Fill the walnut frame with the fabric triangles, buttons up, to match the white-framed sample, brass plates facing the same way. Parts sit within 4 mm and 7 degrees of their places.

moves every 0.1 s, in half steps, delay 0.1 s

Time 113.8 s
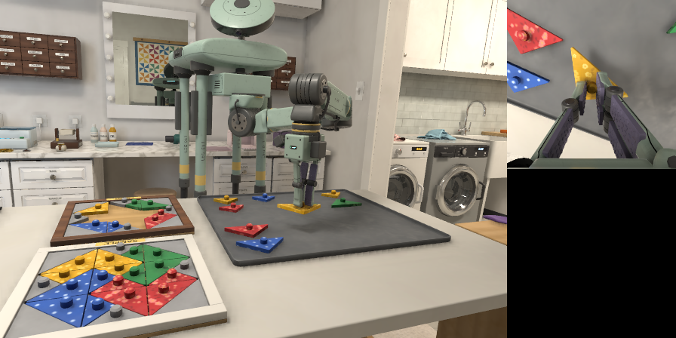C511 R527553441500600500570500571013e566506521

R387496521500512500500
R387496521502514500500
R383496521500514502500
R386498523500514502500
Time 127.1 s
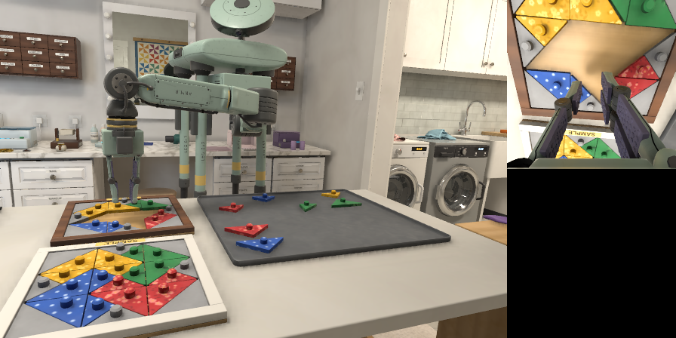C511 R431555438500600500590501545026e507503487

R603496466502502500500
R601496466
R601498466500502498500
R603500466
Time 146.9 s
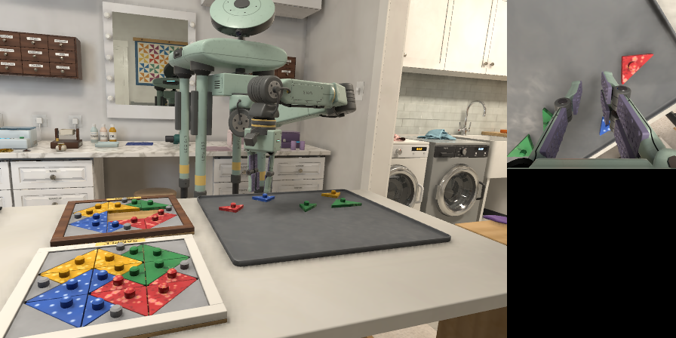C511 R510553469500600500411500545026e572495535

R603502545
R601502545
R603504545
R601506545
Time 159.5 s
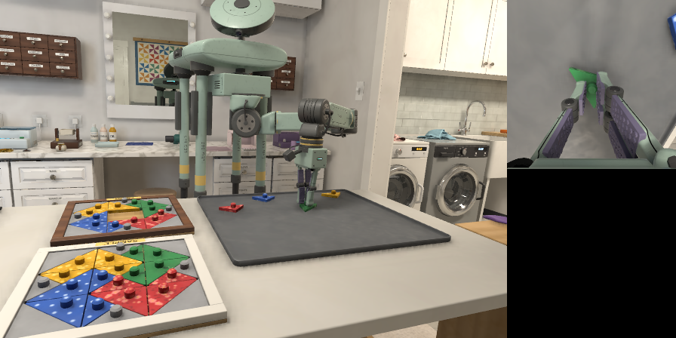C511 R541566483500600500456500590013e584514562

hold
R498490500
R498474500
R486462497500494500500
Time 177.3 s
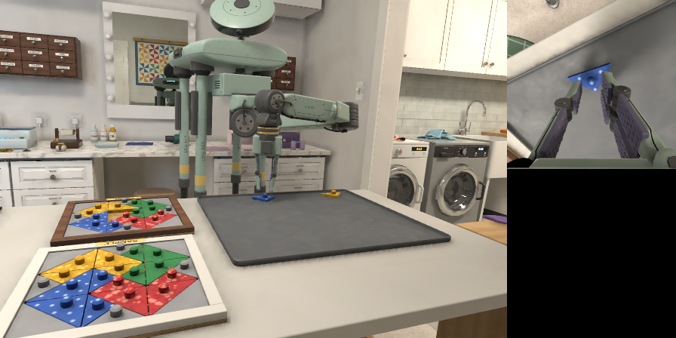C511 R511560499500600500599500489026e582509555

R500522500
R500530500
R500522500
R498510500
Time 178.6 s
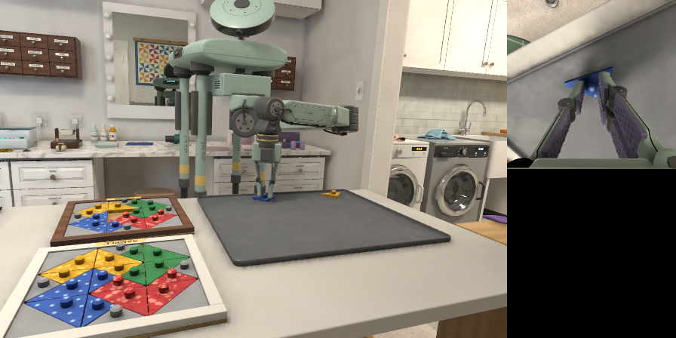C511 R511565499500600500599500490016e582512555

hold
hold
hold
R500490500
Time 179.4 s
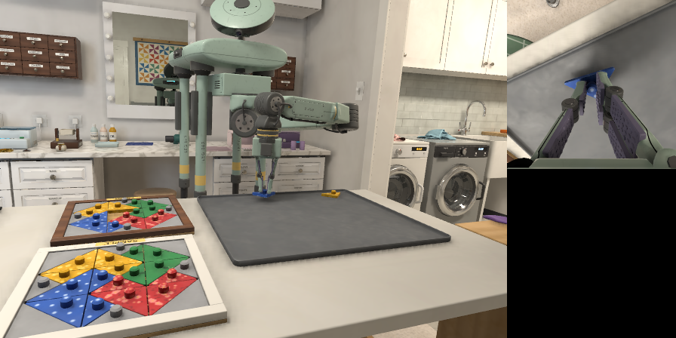C511 R511561499500600500600500492013e582509554

R434474462500460500500
R421480455500460500500
R417484454500460500500
R417488454500460500500
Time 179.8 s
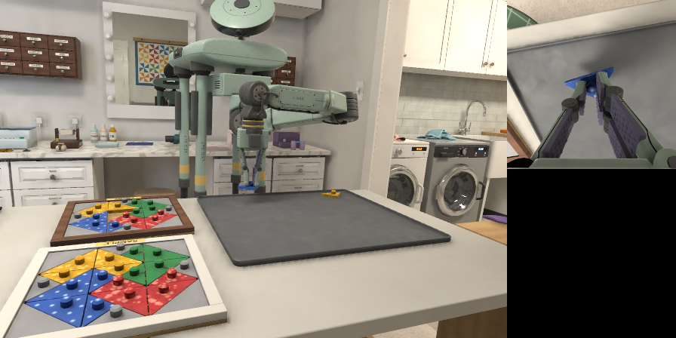C511 R498555492500600500598500519013e575500538

R417490454498458502500
R417492452498458502500
R415494452498458500500
R415496452500460500500
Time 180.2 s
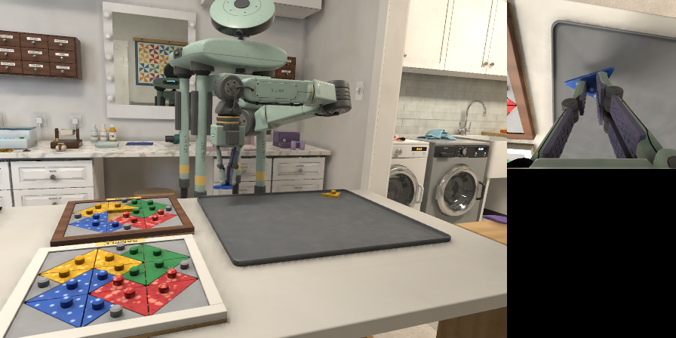C511 R479553481500600500586500550013e558492517

R417498454498460502500
R417498452498458502500
R419500453498460500500
R417500454498460500500
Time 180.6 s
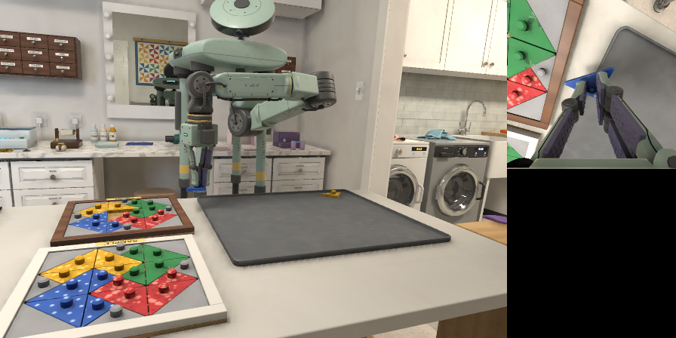C511 R463552472500600501571500571013e546489507

R415502452498460500500
R415502452498460500500
R417504454498460500500
R417506454498460502500
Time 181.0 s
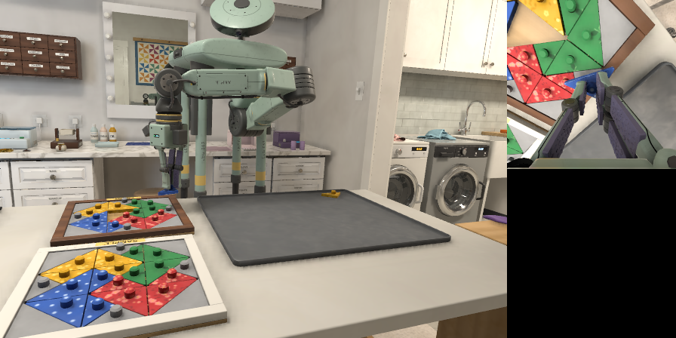C511 R446552462501600501548499588013e529488497

R417510454498458502500
R421514453498458500500
R428516457498460500500
R439520466498462500500
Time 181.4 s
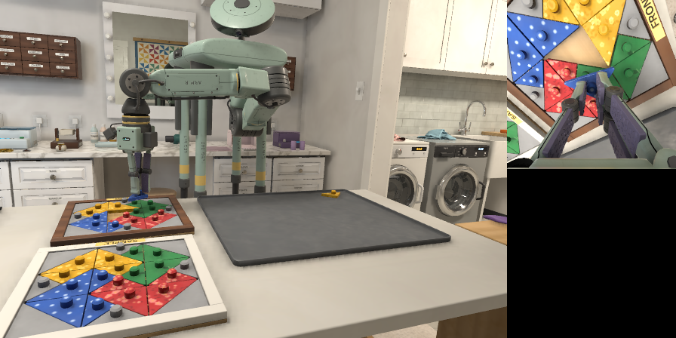C511 R429554452500600501520499598013e510489491

R455524474498464500500
R476520484498476500500
R491512493500488502500
hold
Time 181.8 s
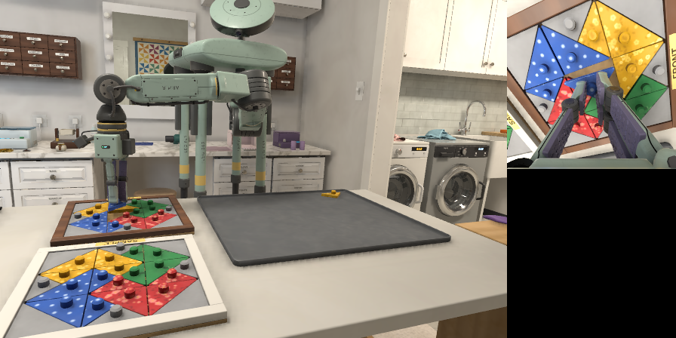C511 R419558447501600500496500600013e499492488

hold
hold
R500512500500498500500
R500526500
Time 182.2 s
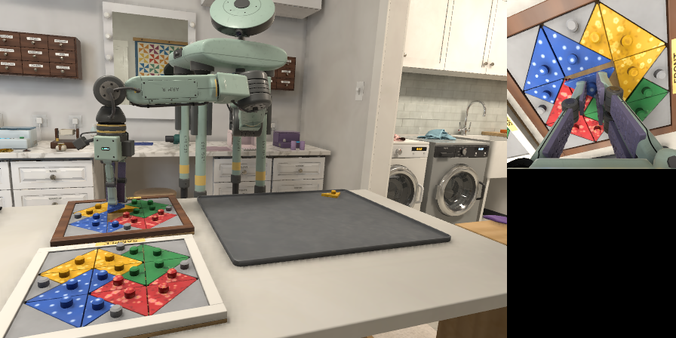C511 R419559447500600500494500600013e499493488

R500528500500498500500
R502520500
R502514500
R500512498
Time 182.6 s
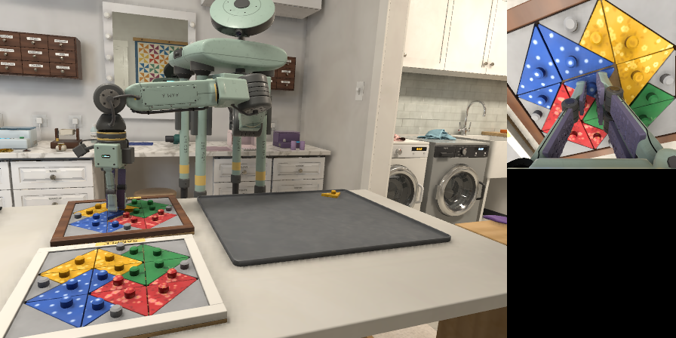C511 R419564447500600500493500600013e499495488

R500508498
R500504500
hold
hold
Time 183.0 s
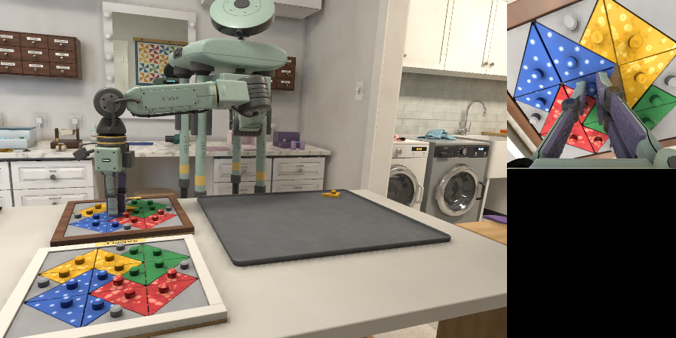C511 R419565446500600500493500600013e499496487

hold
R500500500500500500513
hold
hold
hold
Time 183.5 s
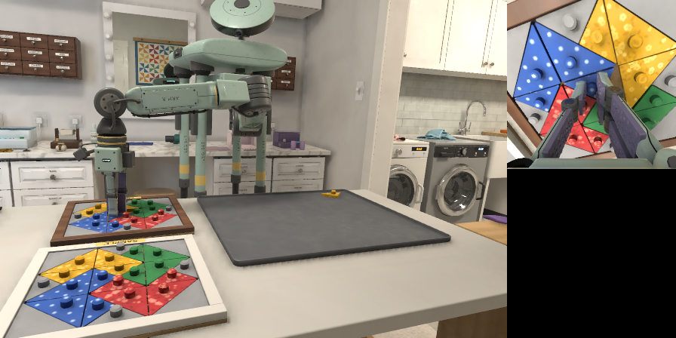C511 R419565446500600500493500600016e499496487

hold
hold
R500494500
R500482500
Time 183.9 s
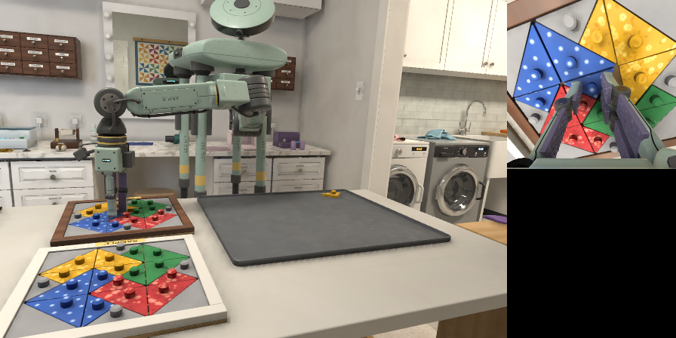C511 R419565446500600500493500600026e499496487

R513470507
R538466519500498500500
R567470530500496500500
R588476540500494500500
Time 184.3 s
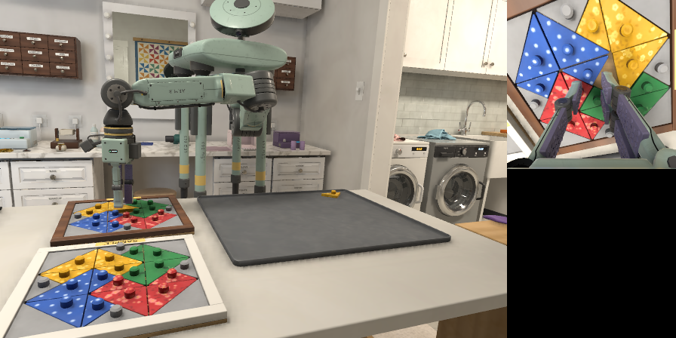C511 R424559449500600500492500600026e503493489

R601482549e607490528
R605484550502496500500e609502532
R605490550502496500500
R607492550502494498500
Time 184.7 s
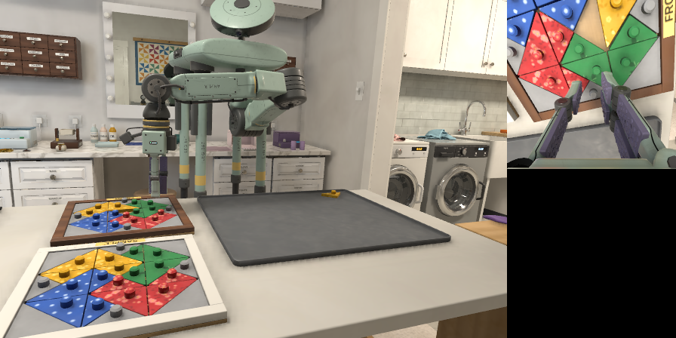C511 R444556459499600499489501599026e524489494

R605494550502494498500e599506553
R607494550e602526555
R607496550502496500500e601524565
R605496550502496500500
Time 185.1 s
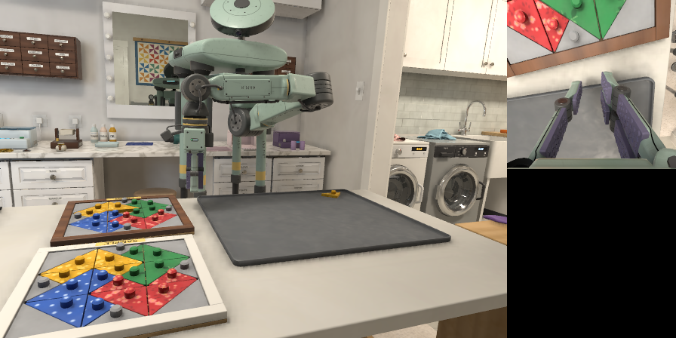C511 R466554469500600499486501599026e546490506

R605498550502494500500
R607498550
R607498550502496498500
R605500550502496498500
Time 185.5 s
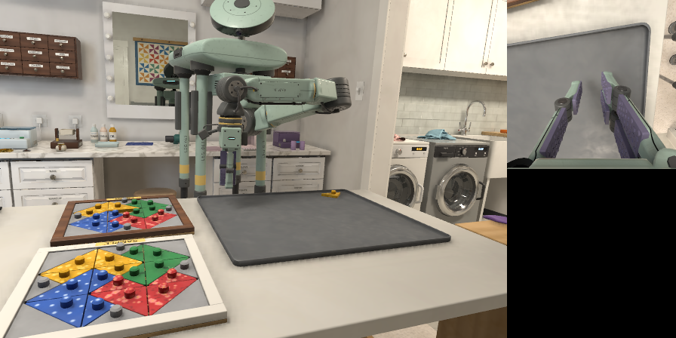C511 R488554479499600499483501598026e564492523

R605500550502494500500
R605500550
R605500548502496500500
R607502550502496498500e532506622
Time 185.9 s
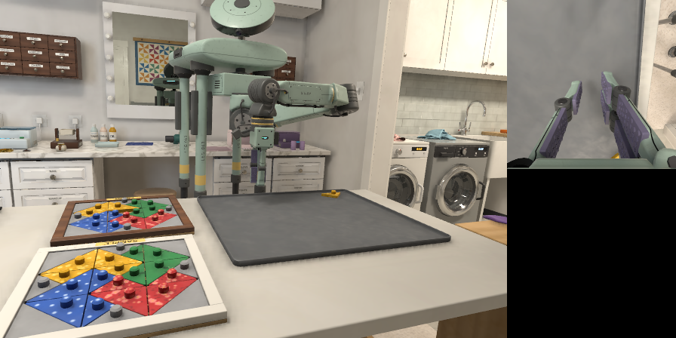C511 R509553490499600500479500598026e577495546

R607504550500496498500e524508626
R605504550500494498500
R605504550502494500500
R605506548502496500500
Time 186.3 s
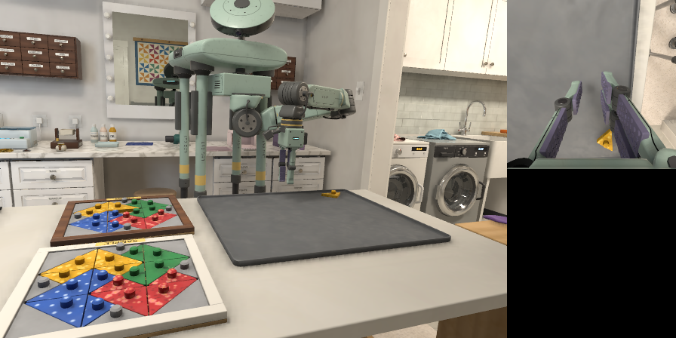C511 R531554500500600499476501597026e582498572

R605508548502496500500
R603510551500496498500
R603512549500496498500
R594514543502496498500
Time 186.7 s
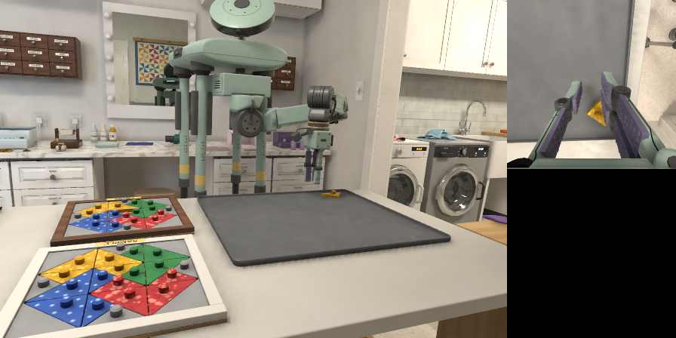C511 R552556511499600499473501596026e581504594

R580518537502496498500
R559520529502496498500
R536518517500496498500
hold
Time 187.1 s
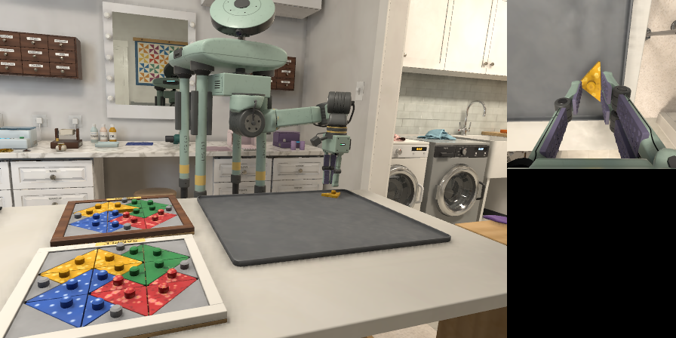C511 R568560518500600500470500595026e578509608

R504502500
hold
R500500500
R500508500
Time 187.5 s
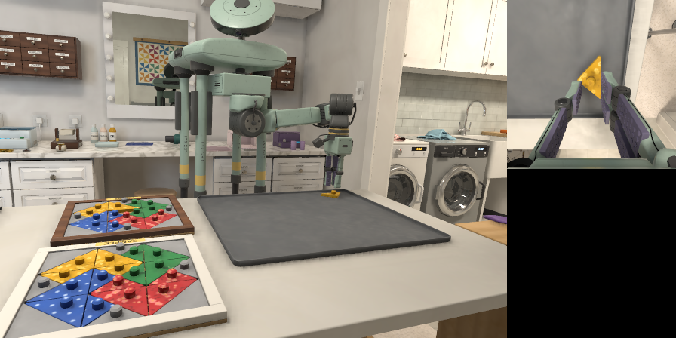C511 R568560518500600500470500595026e578509608

R500524498
R500530496
R500522498
R500512498
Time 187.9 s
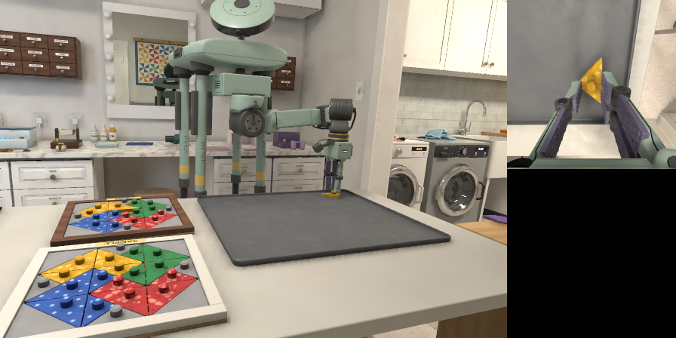C511 R569565518500600500470500595026e578511608

R500504500
hold
hold
hold
R500500500500500500474
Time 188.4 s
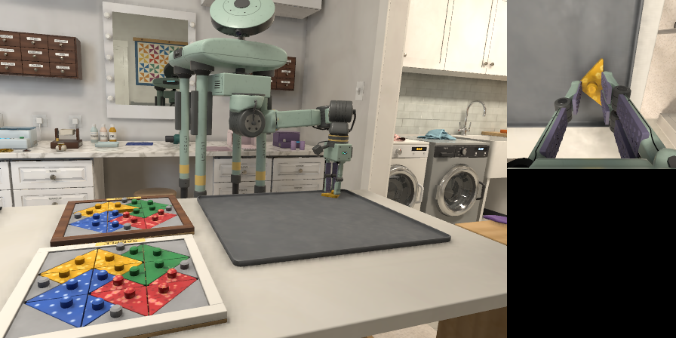C511 R569565518500600500470500595026e578511608

hold
hold
hold
hold
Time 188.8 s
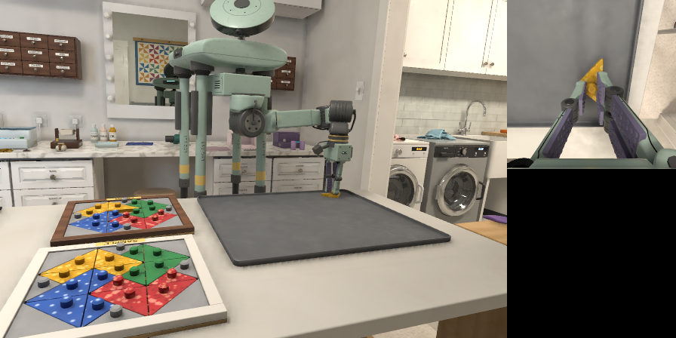C511 R569565518500600500470500595014e578511608

hold
R500496500
R500482500
R496468498
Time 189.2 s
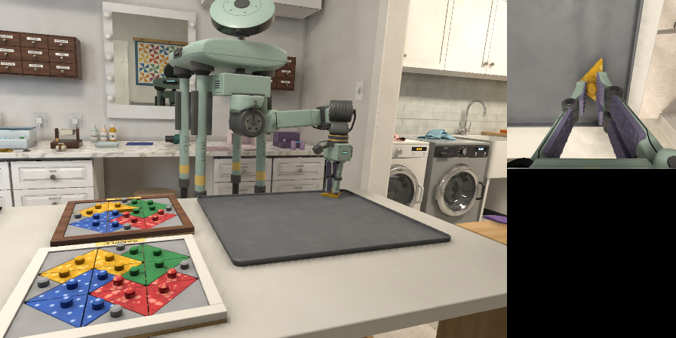C511 R569565518500600500470500595013e578511608

R475460490
R450464479
R425472467
R410478460
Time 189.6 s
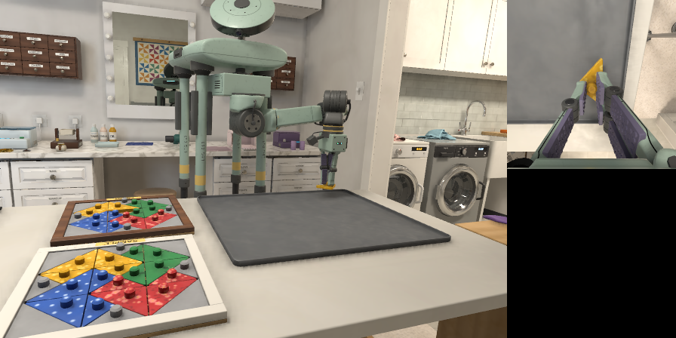C511 R561557515501600500470500595013e579507604

R402484457500498502500
R397488455
R397492455
R395492456
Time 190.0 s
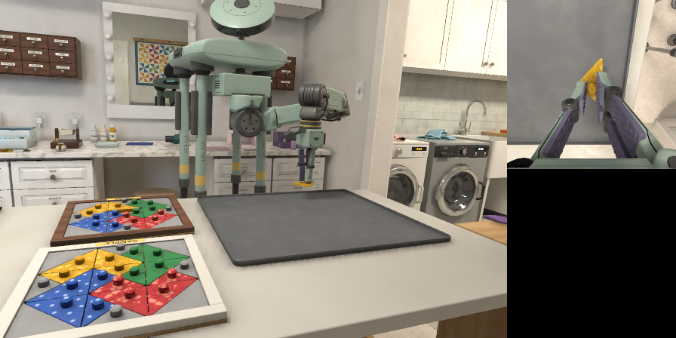C511 R541554506501600500469500595013e582501588

R397492455
R399494455
R399496455
R399496455
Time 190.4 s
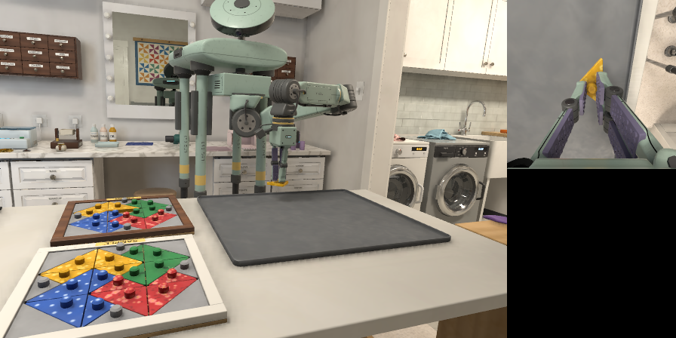C511 R520553497501600500469500595013e581494566

R400496457
R395498456498498502500
R397498455
R399500455e442490397
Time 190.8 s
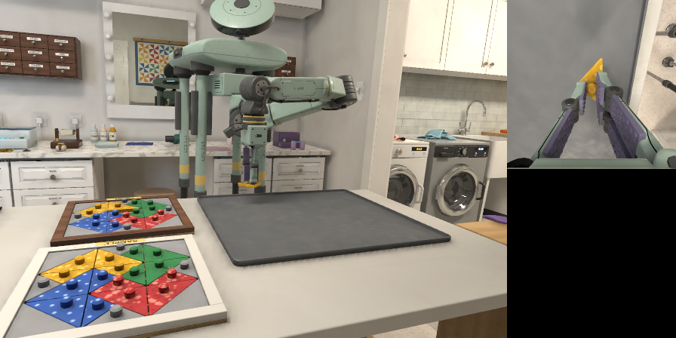C511 R498552487500600500468500595013e573489542

R399500455e440520391
R399500455500498500500e434526394
R400502457
R397502455
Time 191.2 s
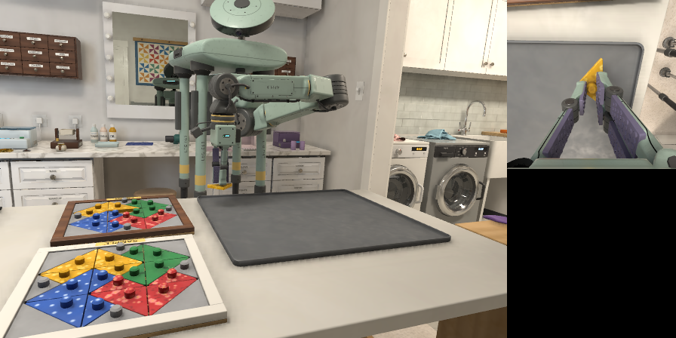C511 R478552478500600501467499594013e561490520

R395502456
R397504455
R397504455
R399506455
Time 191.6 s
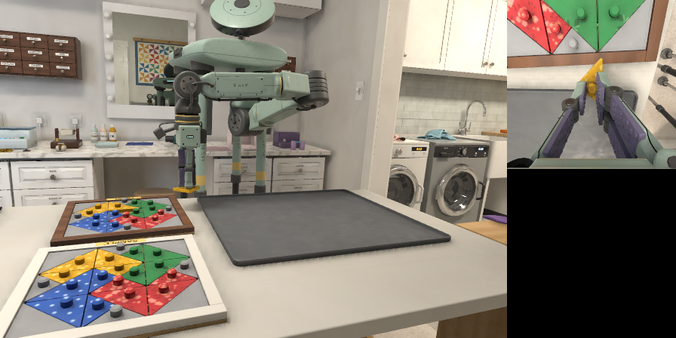C511 R456553469501600501467499594013e542490503

R399508455
R399510455498498502500
R408512458
R414516462
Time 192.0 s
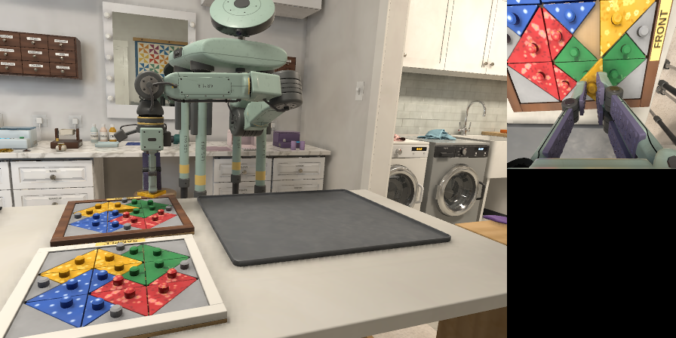C511 R435555460500600501466499594013e522491493

R435520470498500500500
R456520480
R481514488
hold
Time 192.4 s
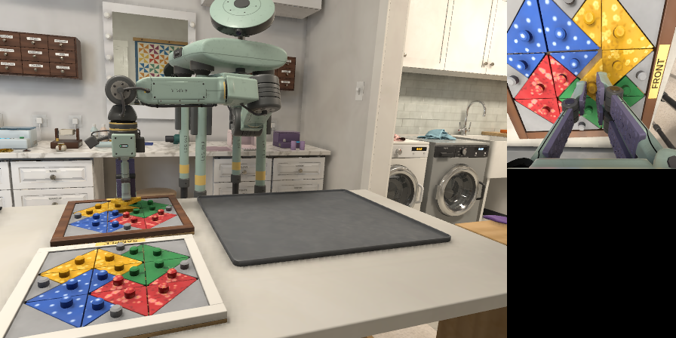C511 R422558455500600501466500594013e506495488

R502500498
hold
R500502500
R500514500500502500500
R502526502500506500500
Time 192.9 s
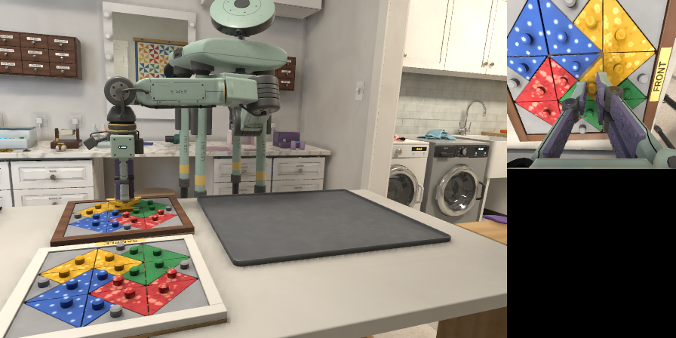C511 R422559454500600500466500594013e506495488

R502526502
R502520500
R500514500
R500512500
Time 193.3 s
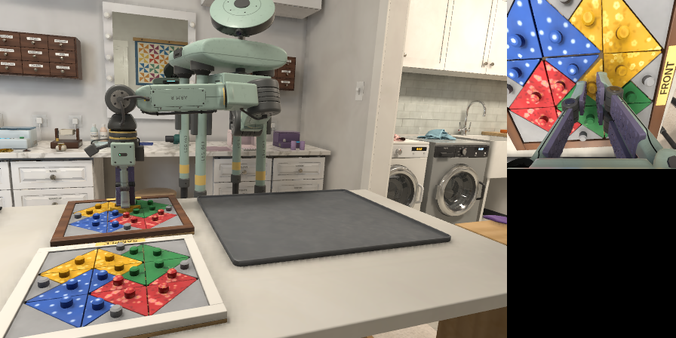C511 R422563454500600500469500595013e506497488

hold
R500504500
hold
hold
R500500500500500500513
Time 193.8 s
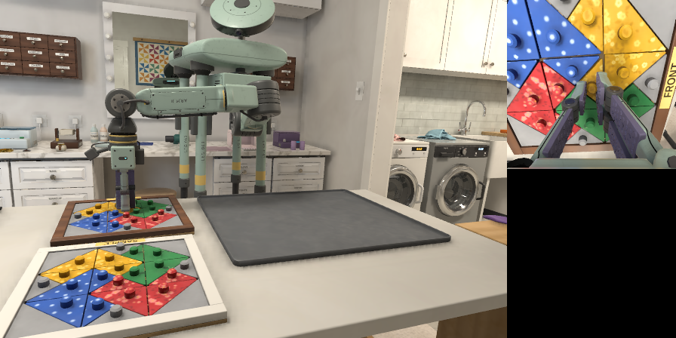C511 R422565454500600500469500595013e506498487

hold
hold
hold
R500498500
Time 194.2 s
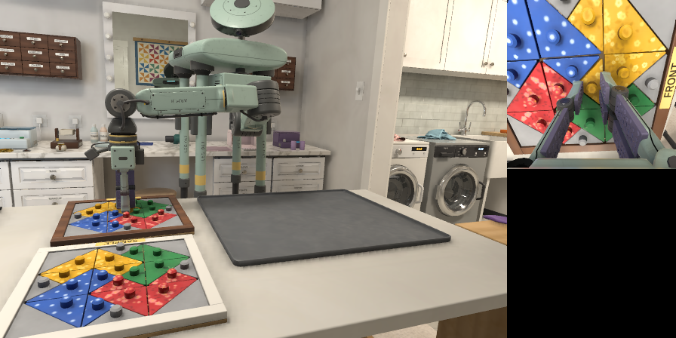C511 R422565454500600500469500595026e506498487

R500488500
R500474500
R500458500
R502446502
